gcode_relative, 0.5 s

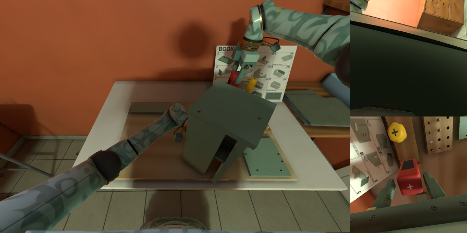R 652 -262 230, 4 2 -100, -100 2 -4, 60. L 348 -165 166, -64 -77 0, -1 0 -100, 15. Base. Head 0 50. Camera 148 -1 556, 64 0 -77, 0 -100 0

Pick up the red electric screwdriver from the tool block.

T1 G91 G1 X0.8 Y-0.2 Z-40.8 A0.5 B0.0 C0.0 S59.8
T2 G91 G1 X0.0 Y0.0 Z0.0 A0.0 B0.0 C0.0 S0.5
